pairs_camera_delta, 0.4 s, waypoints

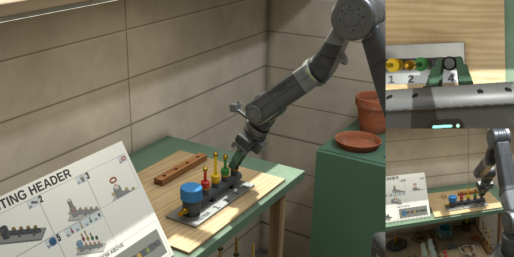R 124 100 1745, -38 74 55, 54 -30 78, 22. Camera 796, -1 -94 -35

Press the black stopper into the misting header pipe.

position x=+0 y=+0 z=+0 rotation rx=+0.1 ry=+0.0 rz=-0.1 grip=+12
